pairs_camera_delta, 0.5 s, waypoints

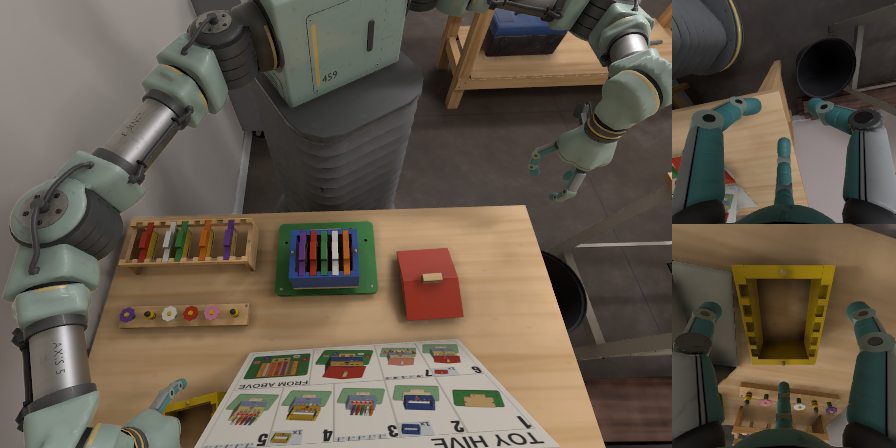R -252 349 531, 3 46 89, -96 -24 15, 142, tips 0 -82 147, 71 41 147, -71 41 147. L 472 -95 710, 3 46 89, 95 -30 13, 59, tips 0 38 146, 33 -19 147, -33 -19 147. Base. Camera 705, -3 -46 -89

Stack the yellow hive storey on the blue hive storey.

R: position x=+2 y=+17 z=+35 rotation rx=-0.3 ry=+0.0 rz=+0.6 grip=-20 thumb thumb_x=+0 thumb_y=+8 thumb_z=+1 index index_x=-12 index_y=-6 index_z=+2 middle middle_x=+10 middle_y=-5 middle_z=+2 | L: position x=+0 y=+0 z=+0 grip=+1 thumb thumb_x=+0 thumb_y=+0 thumb_z=+0 index index_x=+0 index_y=+0 index_z=+0 middle middle_x=+0 middle_y=+0 middle_z=+0 | base forward=+0 left=+0 turn_left=+0.0
